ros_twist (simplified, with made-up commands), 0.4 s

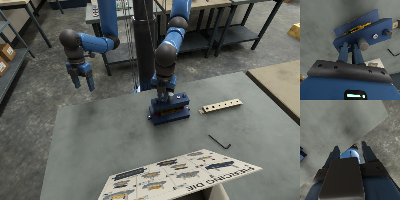R 431 -417 151, 18 -10 -98, -50 -87 0, 70. L 592 -63 141, 1 0 -100, 54 84 0, 18. Base. Camera 996 -209 645, -62 13 -77, 24 97 -3

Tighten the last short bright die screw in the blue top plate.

right_twist: {linear: {x: 0.000, y: 0.000, z: 0.000}, angular: {x: 0.00, y: 0.00, z: 0.00}}
right_gripper: {position: 0.070}
left_twist: {linear: {x: 0.000, y: 0.000, z: -0.001}, angular: {x: -0.02, y: 0.00, z: 2.23}}
left_gripper: {position: 0.018}
cmd_vel: {linear: {x: 0.000, y: 0.000}, angular: {z: 0.000}}
